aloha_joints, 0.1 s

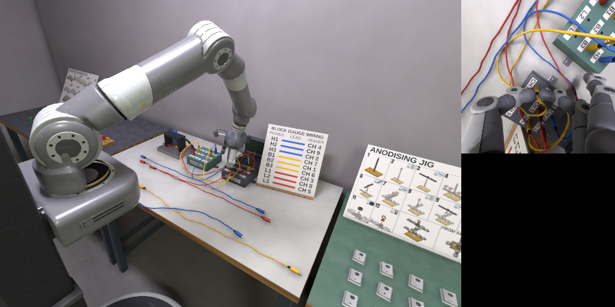R joints 20 59 28 82 -34 57 -45, 669 23 84, -9 17 -98, 78 62 4, 5, tips 0 -17 159, 30 95 176, 0 11 161, -30 94 176. Torso joints 849. Camera -100 -551 667, 70 52 -49, 61 -79 4
[0.357, 1.036, 0.484, 1.440, -0.592, 0.996, -0.780, 0.03, 0.000, -0.017, 0.159, 0.030, 0.095, 0.176, 0.000, 0.011, 0.161, -0.030, 0.094, 0.176, 0.849]

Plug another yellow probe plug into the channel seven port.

[0.358, 1.045, 0.483, 1.437, -0.592, 0.991, -0.782, 0.00, 0.000, 0.002, 0.146, 0.030, 0.094, 0.176, 0.000, -0.018, 0.139, -0.030, 0.095, 0.176, 0.849]
